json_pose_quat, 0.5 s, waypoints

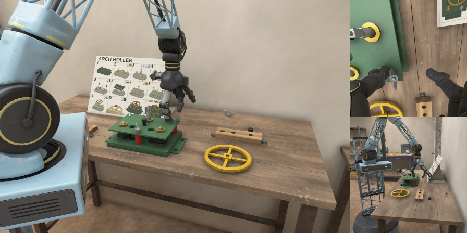R 497 405 103, 1 0 -100, 71 71 1, 72, tips 0 -49 176, 30 122 159, 0 46 178, -30 125 156. Base. Camera 244 -537 510, 24 88 -40, 96 -27 -1
{"arm": {"position": [0.497, 0.405, 0.103], "rotation": [0.004, 0.382, 0.924, 0.001], "gripper": 0.072, "thumb": [0.000, -0.049, 0.176], "index": [0.030, 0.122, 0.159], "middle": [0.000, 0.046, 0.178], "ring": [-0.030, 0.125, 0.156]}, "base": [0.000, 0.000, 0.000]}

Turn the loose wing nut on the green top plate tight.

{"arm": {"position": [0.551, 0.403, 0.103], "rotation": [0.003, 0.383, 0.924, 0.001], "index": [0.030, 0.125, 0.157]}}
